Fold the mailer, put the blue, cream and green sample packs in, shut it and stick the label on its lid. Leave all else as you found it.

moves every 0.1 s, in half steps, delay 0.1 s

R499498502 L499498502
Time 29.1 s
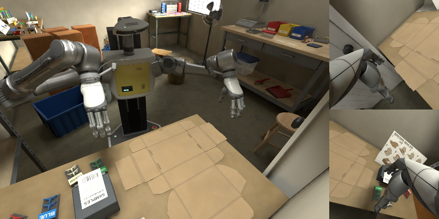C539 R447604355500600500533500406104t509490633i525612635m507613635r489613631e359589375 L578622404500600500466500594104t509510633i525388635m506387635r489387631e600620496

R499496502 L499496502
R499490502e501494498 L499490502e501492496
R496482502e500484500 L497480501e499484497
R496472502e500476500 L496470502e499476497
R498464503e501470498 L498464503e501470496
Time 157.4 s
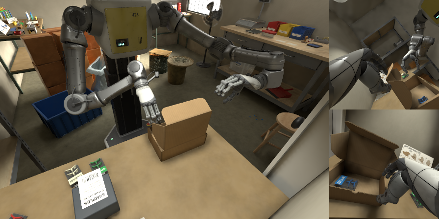C539 R487624383528593477517472405064t512511634i525591636m507591635r488592631e391624407 L561593386431567472562574525055t513485634i525413635m506414635r488412631e578575482

R401502457498528496500e426498511
R402502453499528494500e427498512
R404500449502530494500t500499500i500501500m500501500r500501500e432498516
R406498446504532491500e440496518
R409498445506534487500e445496519
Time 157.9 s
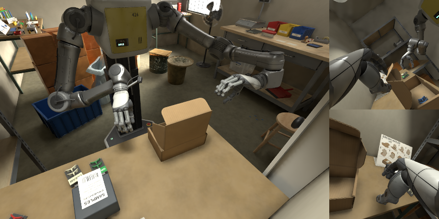C539 R461624369527592471489473404065t512510634i525592636m507592635r488592631e371624412 L560593386431567472562574525055t513485634i525413635m506414635r488412631e577575482

R412498445508534488500e451496516
R412498445508534488500e459494516
R412498445506534487500e460494517
R415498444506534487500e466496516
R413502443508534488500e471496515
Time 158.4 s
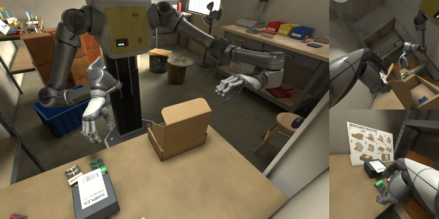C539 R438623354530590469457484411066t512510634i525592636m507592635r488592631e359622417 L560593386431567472562574525055t513485634i525413635m506414635r488412631e577575482

R412508445509534487500e475496517
R414514446507534486500e477498516
R418518446506534487500e484500513
R421522448507532490500e490500512
R439520462505524492500e493500507
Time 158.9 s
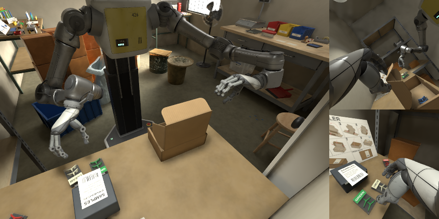C539 R415628339532589467431498427066t512510634i525592636m507592635r488592631e352621422 L560593386431567472562574525055t513485634i525413635m506414635r488412631e577575482

R464512479502514497500e498500503
R482504491498508499500e503500499
hold
R499498502500502500500
hold
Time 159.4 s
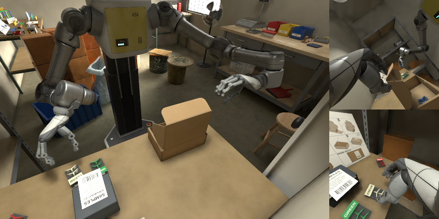C539 R410629336532589466426500432066t512510634i525592636m507592635r488592631e352622423 L560593386431567472562574525055t513485634i525413635m506414635r488412631e577575482

hold
R508530488511500512500
R518560473522500521500
R524570468525500524500
R524568475522500521500e545494453
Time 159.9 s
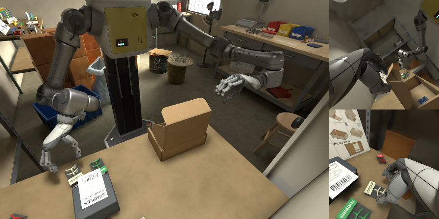C539 R413641332520596478426500432066t512510634i525592636m507592635r488592631e359621416 L560593386431567472562574525055t513485634i525413635m506414635r488412631e577575482

R513560487513500513500
R504548498507500504500
R498526503
R498508503
hold
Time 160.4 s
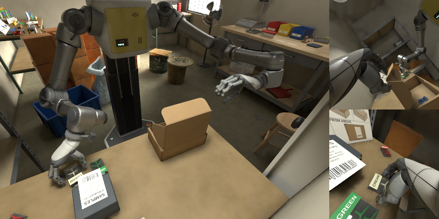C539 R415652330514598485426500432066t512510634i525592636m507592635r488592631e362622414 L560593386431567472562574525055t513485634i525413635m506414635r488412631e578575482

Rt500501500i500499500m500498500r500498500
Rt501505500i500496500m500495500r500495500
hold
Rt501504500i500496500m500495500r500495500
Rt501504500i500495500m500495500r500495500
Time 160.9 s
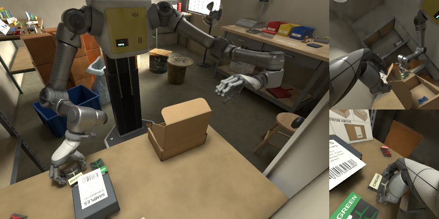C539 R415652330514598485426500432057t513514634i525588636m507587635r488587631e362622414 L560593386431567472562574525055t513485634i525413635m506414635r488412631e578575482

Rt501504500i500495500m500495500r500495500
Ri500495500m500495500r500495500
Rt500499500i500494500m500495500r500495500
Ri500494500m500501500r500495500
Rt500502500i500499500m499500500r500499500
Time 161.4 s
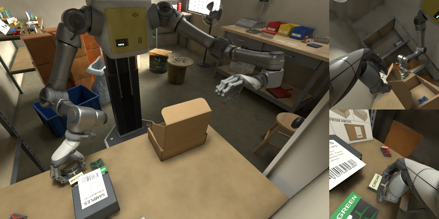C539 R415652330514598485426500432050t513514634i525580636m507581635r488580632e362622414 L560593386431567472562574525055t513485634i525413635m506414635r488412631e578575482

Rt501510499i500499499m500499499r500499500
Rt501516498i499496499m500496499
Rt501517497i499493498m500496499
Rt501515498i499492499r500497499
Rt501515498i500491499m500495500
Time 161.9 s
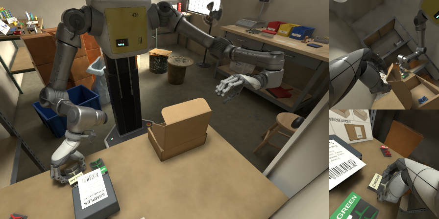C539 R415652330514598485426500432047t513518634i525581635m506582635r488581632e362622414 L560593386431567472562574525055t513485634i525413635m506414635r488412631e578575482

Rt501515498
Rt501515498m500495499r500498500
R499492502498500499500t501515498
R498460503497500498500t501515498
R495424508492500497500t501516498r500497499e493488486
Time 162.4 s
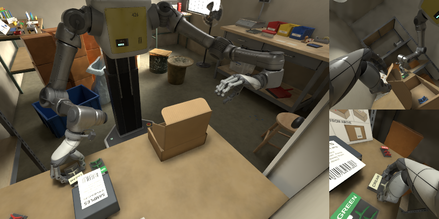C539 R415648330515598484426500432047t513517634i525581636m507581635r488581632e362622414 L560593386431567472562574525055t513485634i525413635m506414635r488412631e577575482

R492404519482500491500t501516498e479490498
R493404529474496488500t501516498e471496515
R511418541474486488500t501516498r500498500e474498519
R536440550480478494500t501516498e481500514
R554466552487470501500t501516498e494500506
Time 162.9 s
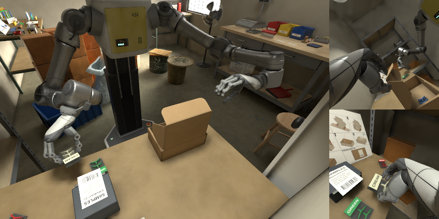C539 R418625338525591467433492427047t513517634i525581636m507581635r488581631e355620417 L560593386431567472562574525055t513485634i525413635m506414635r488412631e577575482

R564488552494466506500t501516498e501500498
R570498550497464505500t501516497e506500494
R570500550498464506500t501516497e508500491
R569498552498464506500t501516497e512500489
R570498553498464506500t501515498e516500487
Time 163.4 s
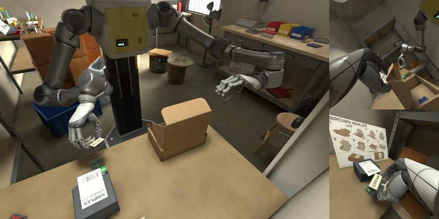C539 R437624352529592472460485409047t513517634i525581636m507581635r488581632e357620416 L560593386431567472562574525055t513485634i525413635m506414635r488412631e577575482

R571498552498462506500t501515498e517500485
R570498550498462506500t501515498e521500483
R569498552498464506500t501516498e525500480
R570500553497464508500t501516498e529498478
R574498551496462507500t501516498e534498477
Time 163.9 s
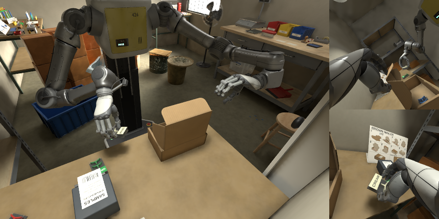C539 R456624366530593480494481402047t513517634i525581636m507581635r488581632e363620411 L560593386431567472562574525055t513485634i525413635m506414635r488412631e577575482

R577498550498462506500t501516498e541500477
R584500550498464506500t501516498e554500473
R591500548498466506500t501516498e565498471
R596498544498468506500t501516498e574498472
R598498540499470504500t501516498e580496473
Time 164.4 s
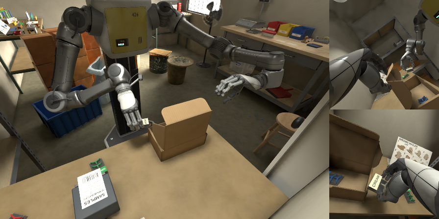C539 R480624378529595487526479406047t513517634i525581636m507581635r488581632e379620404 L560593386431567472562574525055t513485634i525413635m506414635r488412631e577575482

R600500534499474504500t501516498e582494477
R596504525499476504500t501516497r501497499e581490479
R582516496502482504500t501516497e559486479
R563530470505490503500t501515498e539486480
R540550461509496504500t501515498r500498500e519492489
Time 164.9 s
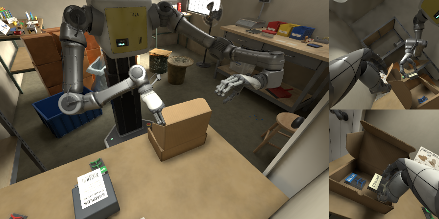C539 R504628380525596493544482412047t513517634i525581636m507581635r489581631e397617398 L561593386431567472562574525055t513485634i525413635m506414635r488412631e577575482

R522566467514498504500t501515498e507498497
R511572476516500505500t501516498e502502504
R505572484516500505500t501516498e503506507
R501564491513500506500t501516498e504506505
R499548494511500505500t501516498e505502503
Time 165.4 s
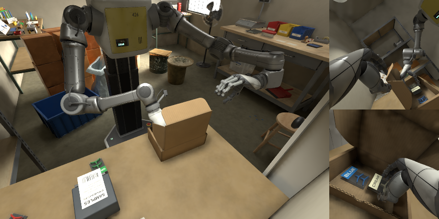C539 R507647374519598507545497411047t513517634i525581636m507581635r489581631e398618399 L561593386431567472562574525055t513485634i525413635m506414635r488412631e578575482

R499524497t501516498
Rt501516498
Rt501516498
Rt501516498
Rt501512498i499494499m500497499
Rt500504500i500498500m500499500r500499500
Rt500499500i500501500m500501500r500501500
hold
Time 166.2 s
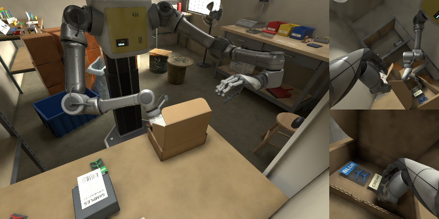C539 R507651374519598509545500411050t513516634i525582636m507582635r489582632e398618399 L561593386431567472562574525055t513485634i525413635m506414635r488412631e578575482

Ri500501500m500501500r500501500
Rt500499500i500501500m500501500r500502500
Rt500497500i500503500m500503500r500503500
Rt499494500i500508500m500507500r500508500
Ri500508500m500507500r500508500
Rt500498500m500505500
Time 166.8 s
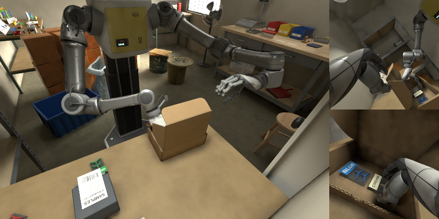C539 R507650374519598509545500411062t512511634i525589636m507589635r489589632e398618399 L561593386431567472562574525055t513485634i525413635m506414635r488412631e578575482

hold
Rm500501500
R497492501
R495460504493500496500
R495424508484500492500
R490406519481500490500e498492489
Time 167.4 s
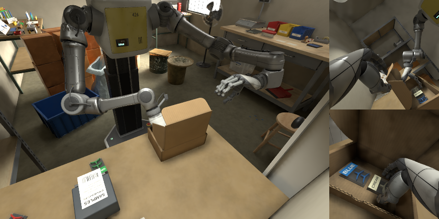C539 R507645374521598506545496411064t512511634i525591636m507591635r489592632e398618399 L561593386431567472562574525055t513485634i525413635m506414635r488412631e578575482

R480404530481500490500e495492490
R462420547484504492500e489502502
R445444555487510494500e482514517
R425468530491520496500e469518522
R413488498492530497500e455518525
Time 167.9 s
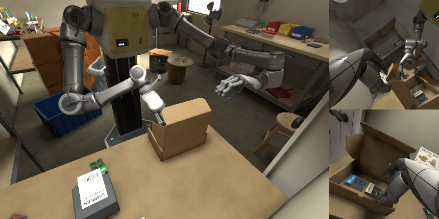C539 R498624384528595489539478411064t512511634i525591636m507591635r489592632e393620401 L561593386431567472562574525055t513485634i525413635m506414635r488412631e578575482

R412500478493534496500e450514525
R414504470493536496500e450512525
R418504468496536495500e457510525
R423502468499536494500e463510524
R429502466500538493500e470510521
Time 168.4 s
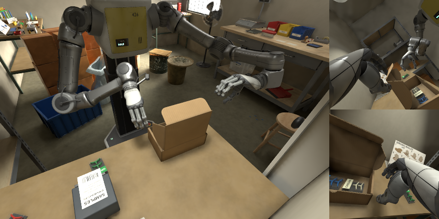C539 R475624377528593475508472404064t512511634i525591636m507591635r489592632e379623408 L560593386431567472562574525055t513485634i525413635m506414635r488412631e577575482

R435500464502538489500t500499500i500501500m500501500r500501500e477508521
R439500462504536491500e481508518
R441500462505534489500e487506516
R446498462505534489500m500501500e493506514
R449498462505536489500e497506515
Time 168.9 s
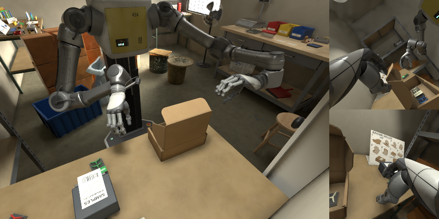C539 R459624366528591469473477407065t512510634i525592636m507592635r489592632e374625414 L560593386431567472562574525055t513485634i525413635m506414635r488412631e577575482

R449500462506536487500e501506513
R448502463506534487500e501508513
R449504462506534487500e502508511
R449506462506534487500e505506510
R447512460508536488500e505506510
